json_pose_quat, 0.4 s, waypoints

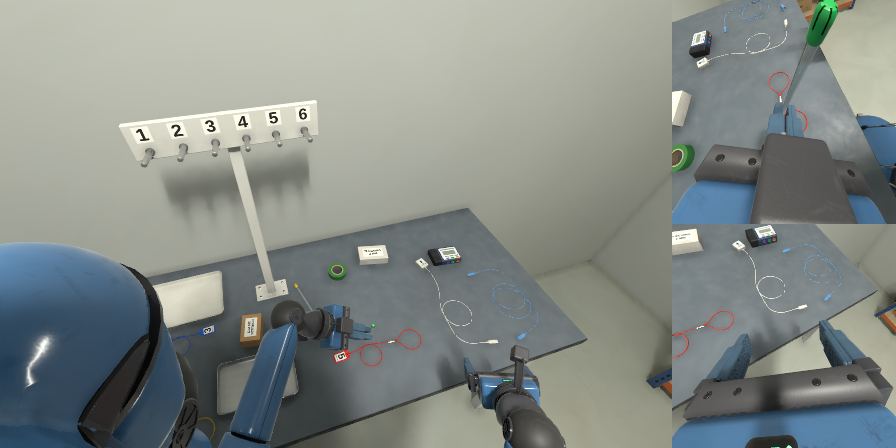R 493 -149 158, 73 13 -67, 34 -92 20, 94. L 450 136 121, 48 -64 -60, -87 -38 -30, 6. Base. Head 28 44. Camera 103 36 855, 63 33 -70, 47 -88 0
{"right": {"position": [0.493, -0.149, 0.158], "rotation": [0.022, 0.891, 0.202, 0.406], "gripper": 0.094}, "left": {"position": [0.450, 0.136, 0.121], "rotation": [0.119, 0.710, -0.543, 0.432], "gripper": 0.006}, "base": [0.000, 0.000, 0.000], "head": [0.486, 0.776]}

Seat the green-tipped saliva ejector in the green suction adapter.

{"right": {"position": [0.493, -0.147, 0.158], "rotation": [0.023, 0.891, 0.202, 0.406]}, "left": {"position": [0.450, 0.138, 0.121], "rotation": [0.119, 0.710, -0.543, 0.433]}, "base": [-0.022, 0.034, 0.128]}
